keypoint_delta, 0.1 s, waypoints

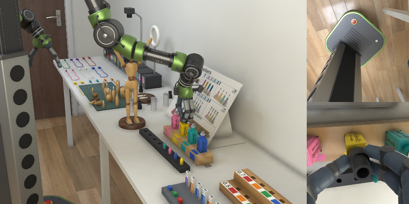R 132 579 1413, 3 100 -9, 42 -10 -90, 15, tips 0 -17 144, 12 16 146, -12 15 146. L -533 453 1779, 0 100 0, 100 0 1, 126, tips 0 75 145, 12 -74 147, -12 -74 147. Base. Camera 697, 0 34 94, 100 -1 0

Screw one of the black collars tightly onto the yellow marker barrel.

R508501499507499491459502516t500512496i500490497m500492497 L500500500500500500500500500 B500500500
